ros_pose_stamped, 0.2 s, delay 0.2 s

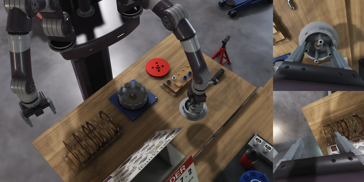R 323 -433 1166, 0 0 -100, 0 100 0, 94. L 571 217 988, 0 0 -100, 93 -37 0, 73. Base. Camera 1029 -420 2173, -48 31 -82, 57 82 -2
right_pose: {position: {x: 0.3230, y: -0.4330, z: 1.1661}, orientation: {x: 0.000, y: -1.000, z: -0.001, w: 0.001}}
right_gripper: {position: 0.0940}
left_pose: {position: {x: 0.5709, y: 0.2167, z: 0.9883}, orientation: {x: 0.827, y: 0.562, z: 0.000, w: 0.000}}
left_gripper: {position: 0.0730}
base: {forward: 0.0000, left: 0.0000, turn_left: 0.000}

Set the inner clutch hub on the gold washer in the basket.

right_pose: {position: {x: 0.3234, y: -0.4329, z: 1.1661}, orientation: {x: 0.000, y: -1.000, z: -0.001, w: 0.002}}
left_pose: {position: {x: 0.5708, y: 0.2172, z: 1.0157}, orientation: {x: 0.827, y: 0.562, z: -0.001, w: -0.001}}
left_gripper: {position: 0.0601}
